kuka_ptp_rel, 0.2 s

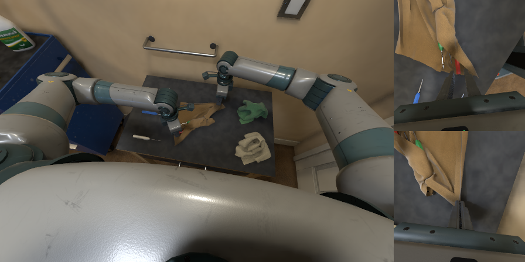R joints 66 18 -88 87 67 -83 -19, 603 -38 805, 1 0 -100, 100 -2 1, 2. L joints 57 41 -92 129 55 -88 30, 394 161 802, 0 0 -100, -86 -51 0, 28. Torso joints 769. Base. Camera 115 10 1471, 41 6 -91, 15 -99 0

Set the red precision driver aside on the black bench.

R: GRIP(2.9)
L: PTP_REL {A1 -0.42, A2 0.37, A3 -0.08, A4 -0.47, A5 -0.45, A6 1.02, A7 -0.76}
